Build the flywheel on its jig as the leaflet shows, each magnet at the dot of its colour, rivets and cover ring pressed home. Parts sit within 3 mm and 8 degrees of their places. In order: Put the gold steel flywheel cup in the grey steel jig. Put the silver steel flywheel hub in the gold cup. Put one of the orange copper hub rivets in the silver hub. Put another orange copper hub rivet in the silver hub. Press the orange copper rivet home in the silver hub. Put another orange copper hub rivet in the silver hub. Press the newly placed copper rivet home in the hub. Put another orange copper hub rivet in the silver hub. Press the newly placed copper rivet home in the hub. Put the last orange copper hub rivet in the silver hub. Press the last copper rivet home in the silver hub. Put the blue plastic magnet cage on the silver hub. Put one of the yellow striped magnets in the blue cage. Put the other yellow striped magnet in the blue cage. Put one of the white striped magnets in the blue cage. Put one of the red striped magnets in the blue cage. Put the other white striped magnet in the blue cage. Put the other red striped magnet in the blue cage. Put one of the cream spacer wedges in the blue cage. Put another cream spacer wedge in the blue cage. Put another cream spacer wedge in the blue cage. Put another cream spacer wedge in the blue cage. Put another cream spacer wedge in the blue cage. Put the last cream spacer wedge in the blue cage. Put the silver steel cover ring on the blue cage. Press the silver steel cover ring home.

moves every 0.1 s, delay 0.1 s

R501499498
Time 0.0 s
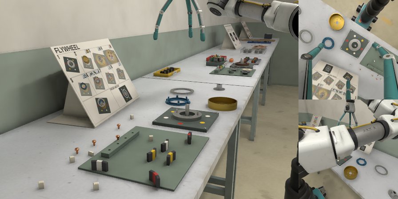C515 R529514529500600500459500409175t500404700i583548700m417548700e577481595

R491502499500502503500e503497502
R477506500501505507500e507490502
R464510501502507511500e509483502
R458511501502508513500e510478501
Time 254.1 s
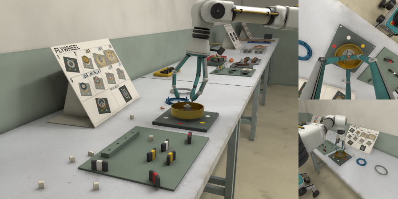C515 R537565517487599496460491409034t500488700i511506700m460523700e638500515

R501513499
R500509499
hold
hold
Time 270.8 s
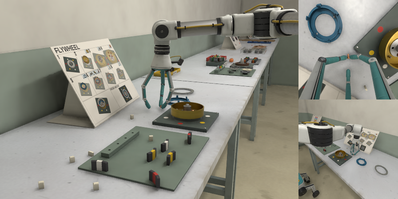C515 R511581548497600500480499402034t500489700i511506700m460523700e600501516

R505493495499519507500
R505495495499519508500
R505497495500519508500
R505498495501518508500
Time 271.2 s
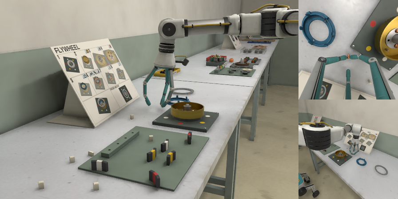C515 R511580547490599500460496408034t500489700i511506700m460523700e607501517

R506499495501517508500
R506499495501517509500
R506499494501517509500
R506499494501518509500
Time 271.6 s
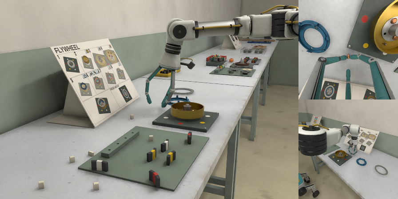C515 R512580546481598504443492418034t500489700i511506700m460523700e616502517

R505499494501518509500
R505500495501518509500
R505500494501516508500
R505499495501511505500
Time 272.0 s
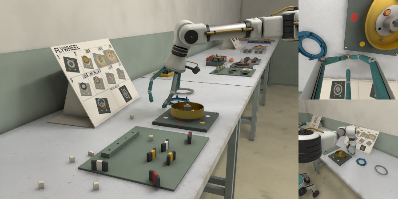C515 R513580545472595510428486432034t500489700i511506700m460523700e624503517

R505499496501506503500
R504500497
R504500497
R505500497
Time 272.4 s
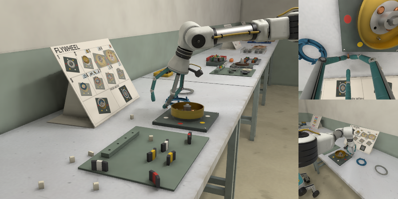C515 R515580544469594514422483440034t500489700i511506700m460523700e628503517

R504499497
R503499497
hold
hold
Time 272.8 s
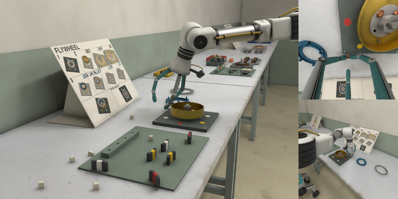C515 R516580544469594514422483440034t500489700i511506700m460523700e629503517

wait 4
R501498499
R502498499
hold
R503499499
hold
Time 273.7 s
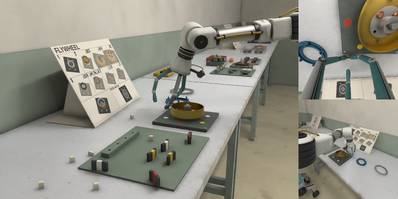C515 R516580544469594514422483440034t500489700i511506700m460523700e630503516

R502499499
R502498498
R502497498
R502496498500500499500
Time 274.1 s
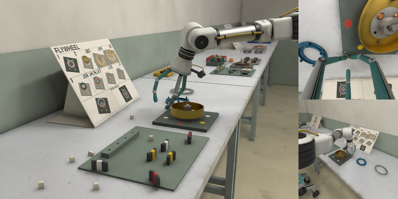C515 R517580544469594514422483440034t500489700i511506700m460523700e630503516

R501496498499500498500
R501496498499500497500
R500497498499500497500
R501497499
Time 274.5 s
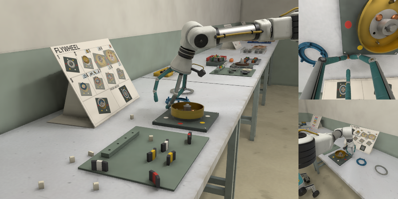C515 R517580543470594514422484440034t500489700i511506700m460523700e630503516

hold
hold
hold
hold
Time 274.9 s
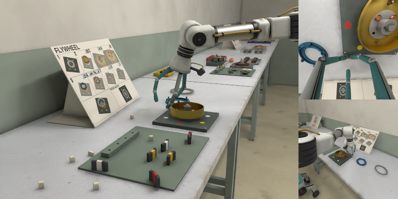C515 R517580543472595513422485440034t500489700i511506700m460523700e629503517

hold
hold
R500498498499500498500
R500498498498500496500
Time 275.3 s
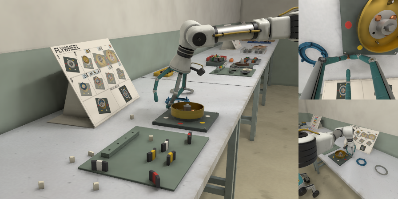C515 R517580543472595513422485440034t500489700i511506700m460523700e629503517

R500497498498500495500
R500497499498500495500
R501497499498500495500
R501497499498500495500
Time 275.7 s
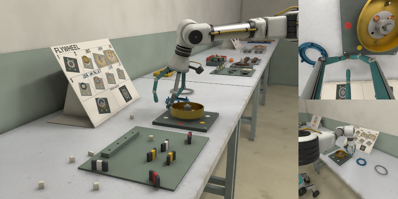C515 R518579543477597511421488440034t500489700i511506700m460523700e626503517

R500498498498500496500
R500498498t500499500i499501500
Ri500502500
hold
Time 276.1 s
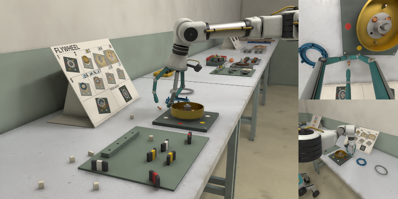C515 R518579543481598509420490440031t500490699i509503699m460523700e622503517

hold
hold
hold
hold
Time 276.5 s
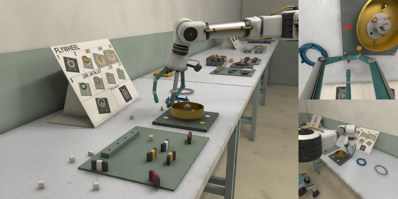C515 R518579543481598508420490440033t500489699i509505699m460523700e622503517

hold
R497496501499500497500t500490500i509505500m522488500e487496501
R493495502497500493500
R488495504496500490500
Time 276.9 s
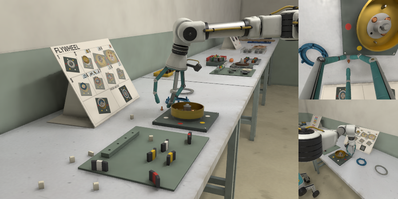C515 R518579543483598508420491441032t500483699i514508699m471517700e622503517

R486498504496500489500i503502500
R485499504496500489500
R485500503496500490500
R489501502497500493500
